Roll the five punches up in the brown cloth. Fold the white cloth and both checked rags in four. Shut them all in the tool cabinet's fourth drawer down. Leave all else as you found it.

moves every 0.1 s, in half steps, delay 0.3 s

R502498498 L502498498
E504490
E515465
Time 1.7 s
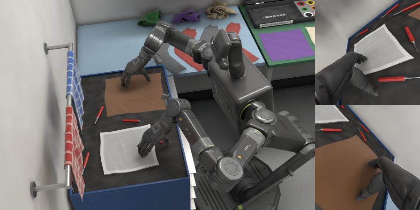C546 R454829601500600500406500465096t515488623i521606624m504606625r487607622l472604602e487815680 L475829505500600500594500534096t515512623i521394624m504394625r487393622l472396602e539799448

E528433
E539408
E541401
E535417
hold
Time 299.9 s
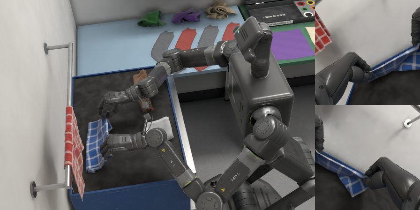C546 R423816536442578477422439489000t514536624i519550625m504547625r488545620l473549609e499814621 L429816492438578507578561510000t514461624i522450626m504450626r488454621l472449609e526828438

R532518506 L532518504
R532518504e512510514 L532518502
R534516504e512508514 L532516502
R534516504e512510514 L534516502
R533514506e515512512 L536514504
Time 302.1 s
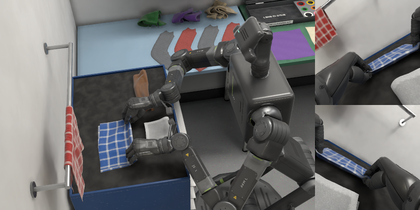C546 R446827539442578477422439489000t515537624i520550625m504548625r488547621l472551610e509823629 L452827495438578507579561510000t514461624i522450626m504449626r488452621l472447609e540838434

R508494501m500508500r501507499l501507499 L510494501502500498500i500490499m500490499l501492499
R510494499500500498500l500502499 L510494503i500496499
R510494499 L508494501
hold
hold
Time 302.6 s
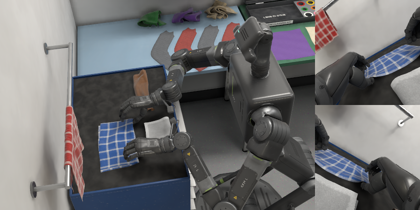C546 R447826540442578477421439490037t515521625i521572626m504573625r488574622l473575610e509823630 L454826495439579508579560511037t515480625i521427626m504428625r487426622l472426609e541838434

hold
Lt500499500
hold
R500498500
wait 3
R508488501500500498500t500496500i500505500m500505500r500504500l500505500 L506490501t500506500i500495500m500495501r500495500l500495500
R514478504500498496500t500490500i500510500m500510500r500510500l500510500 L512480499500500498500i500494500m500494501r500494500l500494500
R517462508503494490500t500485500i500515500m500515500r500515500l500514499 L518468498499500496500
R518456514508490487500t500485500i500514500m500514500r500514500l500513498 L523464497m500498500
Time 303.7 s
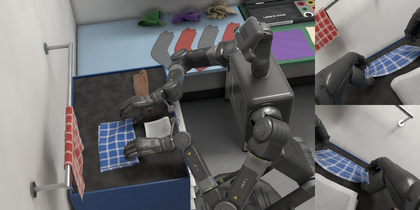C546 R448826540443579477421440490038t515520625i521573626m504573625r488574621l472576609e509823629 L454826496439579508579560511038t515479625i521427625m504426625r487426622l473424609e541838434

R512456516510482487500e488444531 L525460491e486480486
R502464516514474488500 L524460485
R494470513514470488500 L521460478500500502500
R490472513514468488500 L517462474
R486476512513470490500 L516464470500500504500
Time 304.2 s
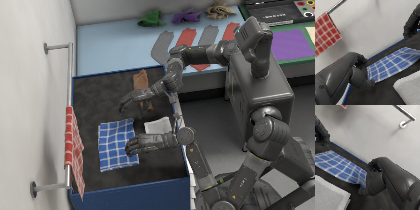C546 R451818542450584476418446482074t515502625i521591626m504591626r488592622l472594608e507816633 L458819495440580507580559511049t515485625i521421625m504420626r487420622l473418609e538836433

R486476512513468490500 L514466467499500506500
R487480510513468490500 L514466467499500508500
R487480510513468490500 L514466467499500508500
R486480512513470490500 L514466467499500508500
R486478512513470492500 L514466467499500506500
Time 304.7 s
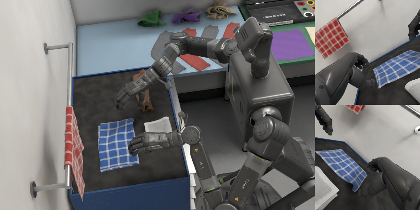C546 R449813545464590476420457458076t515501625i521592626m504592626r488592622l472594607e507803640 L462811489439579507579560510050t515485625i521421625m504420626r487420622l473418609e539832427

R487480510513468492500 L514468467499500506500
R487480510513468490500 L514466467499500508500
R487480510513468490500 L514468467499500508500e526474465
R487480510513470490500 L514466467499500506500e525472465
R489482509511472491500 L514468471499500506500
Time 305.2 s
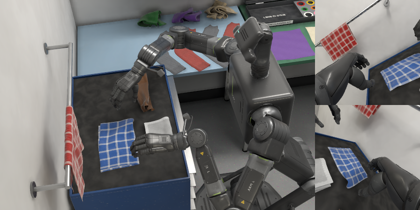C546 R446808548479595479433470432076t515501625i521592626m504592626r488592622l472594607e505795641 L465803481434575507575566510050t515485625i521421625m504420626r487420622l473418609e543827420

R491484507509476493500 L511474475499500506500
R493488505507480495500 L508480481
R496490503506486497500 L508484487
L505490495500500502500
R502496502
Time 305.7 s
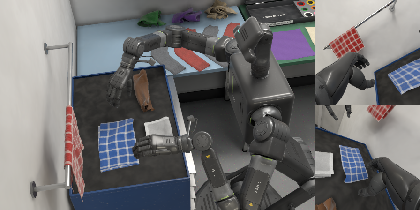C546 R443805551491599485450483415076t515501625i521592626m504592626r488592622l472594607e501791636 L467796473430571506571570509050t515485625i521421625m504420626r487420622l473418609e549822413

R502498502500500500500 L502498500
hold
hold
R503490490496504503500t500504500i500496500m500495500r500495500l500493502 L499490492500500502500t500505500i500495500m500495500r500495500l500497500
R504480480489508507500t500509500 L496482483499500506500t500508500i500492500m500492500r500492500l501495501
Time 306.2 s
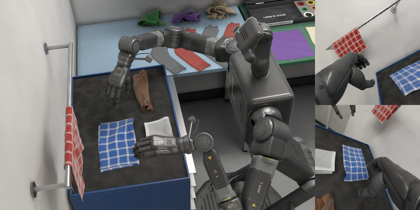C546 R442804551494599488455486412076t515501625i521592626m504592626r488592622l472594607e499790634 L468794472429570506570571509050t515485625i521421625m504420626r487420622l473418609e550821412

R508464467482514512500t500503500i500496500m500495500r500495500 L491472473499500512500
R509456459478516515500t500503500i500496500m500496500r500496500 L488466466498500514500
R510450451476518517500t500500499i500500499m500499500e500496500 L485460460498500516500t500502500l499498499
R508450451474520517500t500507500i500498500m500499500 L485460460498500516500
R510450451474520517500t500502500i500498500m500499500 L485460460498500516500l499497499
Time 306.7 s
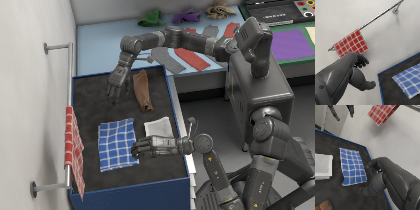C546 R442801549490598483452481414067t515506625i521588626m504588626r488588622l472588609e500790635 L467792470427568506569572509061t515491625i521415626m504414626r487414622l473413610e552820410

R510450451474520517500t500505500i500495500m500497499 L485460460498500516500
R510450449474518517500t500499500i500499500m500499500 L485460462498500516500
R508452449474518517500 L485460462498500516500
R508454449474518517500 L483460460498500516500
R508452451474520517500 L483460460498500516500
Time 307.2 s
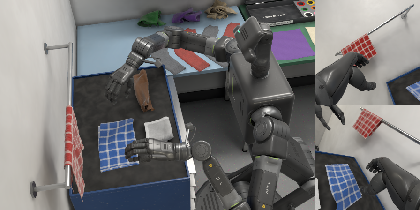C546 R443789535472589466443455431058t515511625i521584625m504585625r488585622l472587609e499790633 L462782459418558505558581507066t515494625i521413625m504413626r487412622l473413610e558816406

R506450448473520519500 L483460462498500516500
R505450446475520519500 L483460462500500518500
R499452441477518521500 L482460464498500516500
R495450439479518524500 L480460463498500516500
R490452436481518524500e476516418 L478458467498498516500
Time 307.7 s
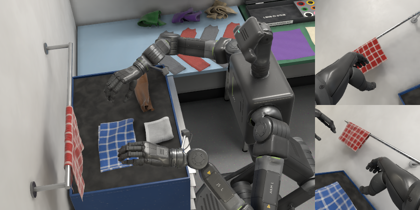C546 R444777522453575454442434452059t515510625i521584625m504585626r488585622l472587609e494794625 L458772449412547504547588506066t515494625i521413625m504413626r487412622l473412610e561813404

R488452436483518526500e478508415 L476460469498500518500
R484454438487518527500 L475460471498500518500
R482456437489516527500 L475458471498500518500
R478456437491516527500 L473458472498500518500
R478458437491514527500 L471458474498500516500
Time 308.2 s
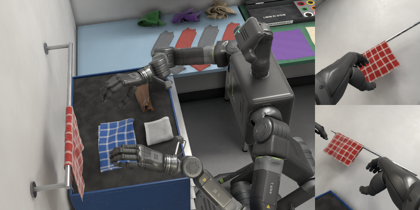C546 R442766508436559450449419471059t515510625i521584625m504585626r488585622l472587609e488798606 L453763441407536503536593505066t515494625i521413625m504413626r487412622l473412610e560814405

R478458435491514527500 L469460476498500516500
R478458435491514527500e502490416 L469460476498500518500
R478458435491516527500e506484416 L468462478498500518500
R478456437490516529500e506468422 L469460476498498518500
R478456435490514529500e507450426 L468458478498498516500
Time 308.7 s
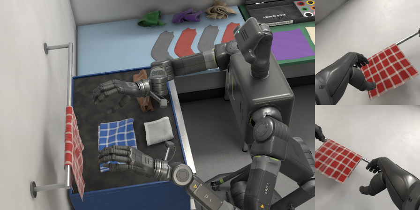C546 R435754490418536456467407485060t515510625i521584625m504585626r488585622l472587609e486799584 L444753433402522503522598503066t515494625i521413625m504413626r487412622l473412610e553814407

R478458437493514527500e509434431 L468460478498500516500
R481460443493512523500e513432431 L470462480498500516500
R484468452494512519500e518442436 L476470483498500514500
R488474464494508515500e519456446 L483476488499500510500
R493480477495506511500e517468458 L489480493499500508500
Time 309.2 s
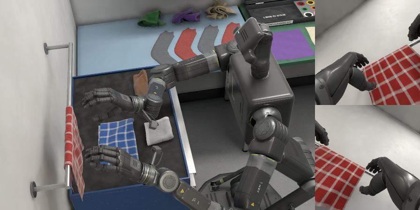C546 R428743474407513465488401495060t515510625i521584625m504585626r488585622l472587609e488790566 L436743426400508502508600501066t515494625i521413625m504413626r487412622l473412610e544813411

R497486490497504508500 L494488497
hold
R502498502500500500500
hold
hold
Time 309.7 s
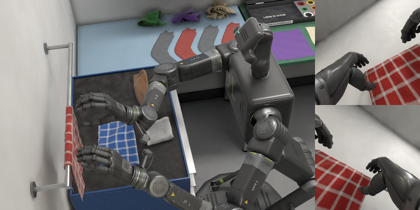C546 R425737465404500472500400500060t515510625i521584625m504585626r488585622l472587609e491780555 L431738423400500503500600500066t515494625i521413625m504413626r487412622l473412610e538812414

hold
hold
R503498508 L501496504
hold
hold
L503496504
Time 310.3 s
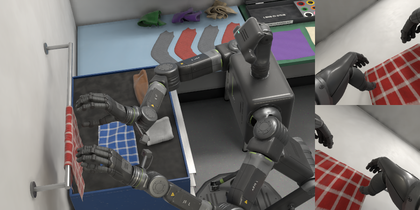C546 R425737465404500472500400500060t515510625i521584625m504585626r488585622l472587609e491780555 L431738423400500502500600500066t515494625i521413625m504413626r487412622l473412610e538812414

hold
hold
R494496501 L492496503
R486496500e505484493 L482496502
R480496500e506478487 L476496501
R482496500e507478491 L478498501498500500500
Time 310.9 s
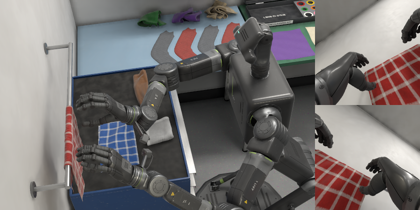C546 R425737466404500472500400500060t515510625i521584625m504585626r488585622l472587609e491780555 L431738423400500502500600500066t515494625i521413625m504413626r487412622l473412610e538812414

R490496501 L486496502
hold
hold
hold
hold
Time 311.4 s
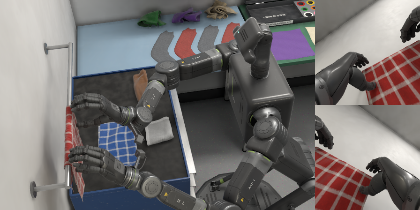C546 R421737465404500472500400500060t515510625i521584625m504585626r488585622l472587609e492776554 L426738423400500502500600500066t515494625i521413625m504413626r487412622l473412610e535810415

hold
hold
R498494504t500502500i500497500m500497500r500497500l500497500 L498494502t500498500i500503500m500503500r500503500l499500500
R492490503t500508500i500492500m500491500r500492500l500492500e505486491 L494490501t500492500i500508500m500509500r500508500l499505500
R490488501t500511500i500488500m500488500r500488500l500489500e507480489 L492486501t500489500i500512500m500512500r500512500l500508499
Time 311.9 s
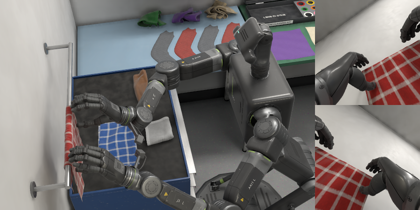C546 R421737465404500472500400500060t515510625i521584625m504585626r488585622l472587609e492776553 L426738423400500502500600500066t515494625i521413625m504413626r487412622l473412610e534810416

R490488501t500511500i500489500m500489500r500489500l500489500e509478491 L492486501t500489500i500512500m500513500r500512500
R492488501500498502500t500503500i500495500m500494500r500495500l500496500e507484491 L492486501t500490500i500505500m500506500r500506500l500503498
R489488505t500503500i500497500r500497500l500497500e505486489 L490488501t500497500i500505500m500505500r500505500l499501499
R490490503m500498500r500495500l500495500e508486485 L490490501t500497500l499505500
R488490502t500505499i500496499m500498499r500493500l500492500e510482483 L488490501t500499499i500502499m500502499r500506500l500507500
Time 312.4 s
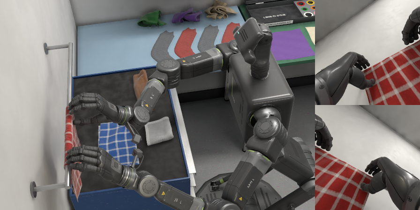C546 R418736465404500471500400500035t515521625i521571625m504571626r488572622l473574609e493773552 L424736422400500502500600500041t515482625i521426626m504427626r487426622l473421609e533808416

R488492501t500501500i500499500m500499500r500499500l500499500 L490490501t500494499i500503499m500503499r500507500l500510500
R490496503t500501500i500501500m500501500r500503500l500503500 L488494501t500499500i500501500m500501500r500502500l500503500
R490496503r500504500 L488494501t500496500i500503500m500502500r500503500l500504500
R490496503 L488496502t500496499r500503500l500503500
R492496503 Lt500501500i500499500m500499500r500496500l500497500
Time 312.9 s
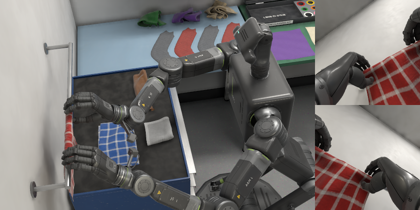C546 R415734464404500471501400500030t515524624i521568625m504569625r488567622l473569609e494769550 L420734422400500502500600500030t515476624i521431625m504431625r487433622l473431609e530805416

Lt500502500
hold
hold
L502498502
hold
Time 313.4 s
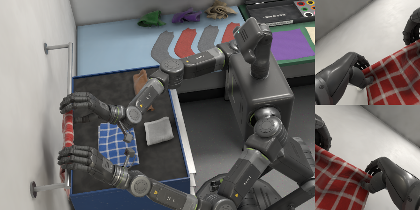C546 R412734464404500471500400500031t515524624i521570625m504570625r488570622l473572609e496769548 L418734421400500502500600500030t515476624i521431625m504431625r487430622l473429609e529804417

hold
R505498505t500506500i500496500m500495500r500495500l500495500 L503496504t500496500i500504500m500505500r500505500l500505500
R507498505 L505496505
R507498505498500500500t500505500i500496500m500495500r500495500l500495500 L507496505i500504500m500505500r500505500l500505500
R508498503t500504500i500496500m500496500r500496500l500496500 L508498503t500497500i500504500m500504500r500505500l500504500
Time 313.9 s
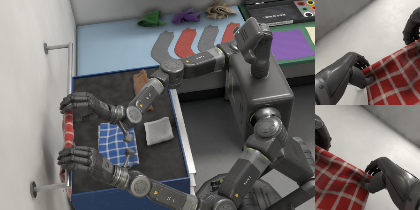C546 R412734464404500471500400500031t515524624i521570625m504570625r488570622l473572609e496769548 L418734421400500502500600500030t515476624i521431625m504431625r487430622l473428609e529804417

R508498503t500501500i500499500m500499500r500495500l500496500 L508498503i500504500r500503500
R510498503500502500500t500505498i500498499m500498499r500495500l500495500 Lt500497500
R507498505t500501500i500498500m500499500r500500499l500500499 L507496505t500499500i499500500r500503500l500503500
R509498505t500503499i500499500m500499500r500498500l500497500 L507496505502500500500t500496499i500502499m500502499r500506500l500505500
Rt500505499i500498500m500499500 Lt500501500i500499500m500501500r500501500l499500500
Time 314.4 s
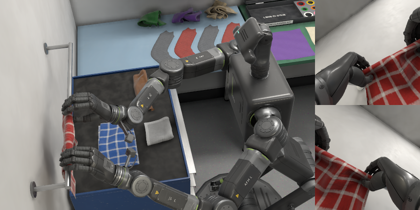C546 R413734464404500471500400500018t515530625i521564625m504563625r488562622l473564610e495769548 L419734421400500502500600500019t515471624i521437625m504438625r487437622l473435609e529804417

R509498505t500506499r500497500 L506496503t500497500i500501500m500501500r500503500l500503500
R507496505 Lt500496499i500501500
Ri500499500m500499500l500499500 L506496503
Rm500498500r500497500 Li500502500m500501500r500503499l500501500
hold
